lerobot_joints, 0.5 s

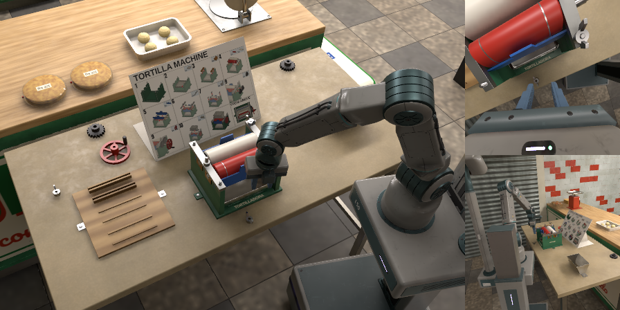R joints -19 24 -40 122 14 38 64, 460 -133 974, 1 -12 -99, -100 6 -2, 35. Torso joints 545. Base. Camera 758 671 2103, -16 -63 -76, -98 20 4
{"j1.pos": -18.6, "j2.pos": 23.5, "j3.pos": -39.7, "j4.pos": 121.6, "j5.pos": 13.8, "j6.pos": 37.8, "j7.pos": 64.1, "grip.pos": 32, "t1.pos": 544.9, "forward.pos": 0.0, "left.pos": 0.0, "turn_left.pos": 0.0}

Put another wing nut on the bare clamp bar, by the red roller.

{"j1.pos": -16.1, "j2.pos": 34.2, "j3.pos": -29.2, "j4.pos": 122.7, "j5.pos": 14.7, "j6.pos": 22.2, "j7.pos": 52.9, "grip.pos": 32, "t1.pos": 545.0, "forward.pos": 0.0, "left.pos": 0.0, "turn_left.pos": 0.0}
